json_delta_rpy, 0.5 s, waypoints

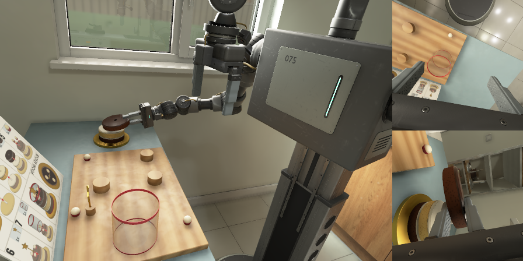R 388 -656 136, 98 -11 -18, 18 -2 98, 24. L 383 -53 449, 0 0 -100, 0 100 0, 110. Base. Camera 695 352 615, -52 -74 -43, -84 52 12

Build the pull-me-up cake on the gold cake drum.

{"right": {"position": {"x": 6.7, "y": -65.3, "z": -10.0}, "rotation": {"roll": 0.0, "pitch": -0.4, "yaw": -10.9}, "grip": 0.21}, "left": {"position": {"x": 0.9, "y": 0.3, "z": 0.0}}, "base": {"forward": 0.0, "left": 0.0, "turn_left": -0.1}}
